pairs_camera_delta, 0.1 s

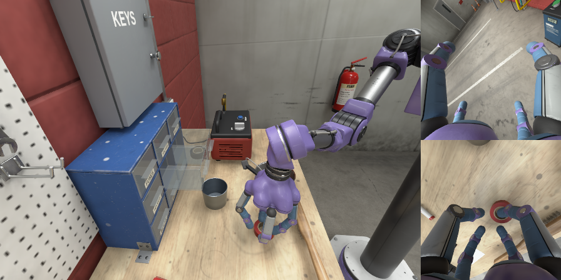R 147 244 578, -8 89 44, 97 17 -16, 46, tips 0 -33 179, 33 0 179, 0 33 179, -33 0 179. L 983 11 -212, -2 88 -47, -100 2 7, 195, tips 0 110 179, 110 0 179, 0 -110 179, -110 0 179. Camera 574, -7 -85 -52

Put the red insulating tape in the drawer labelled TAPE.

R: position x=+6 y=+5 z=-8 rotation rx=-0.5 ry=+0.0 rz=+0.0 grip=-1 thumb thumb_x=+0 thumb_y=+0 thumb_z=+0 index index_x=+0 index_y=+0 index_z=+0 middle middle_x=+0 middle_y=+0 middle_z=+0 ring ring_x=+0 ring_y=+0 ring_z=+0 | L: position x=+0 y=+0 z=+0
